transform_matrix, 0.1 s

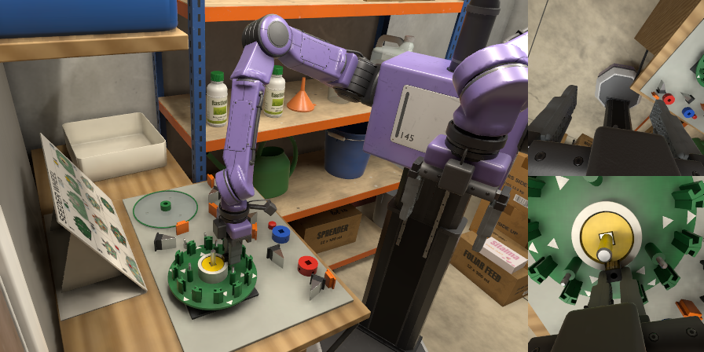R 493 -295 82, 0 -1 -100, -42 -91 1, 15. L 525 124 422, 0 0 -100, 0 -100 0, 94. Base. Camera 1067 184 770, -70 -49 -52, -61 79 7
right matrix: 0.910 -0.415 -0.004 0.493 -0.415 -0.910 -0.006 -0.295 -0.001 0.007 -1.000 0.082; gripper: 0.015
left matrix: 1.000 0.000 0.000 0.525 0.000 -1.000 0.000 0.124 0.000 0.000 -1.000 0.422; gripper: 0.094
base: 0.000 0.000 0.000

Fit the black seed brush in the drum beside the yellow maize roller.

right matrix: 0.909 -0.416 -0.004 0.493 -0.416 -0.909 -0.005 -0.296 -0.002 0.006 -1.000 0.071; gripper: 0.000
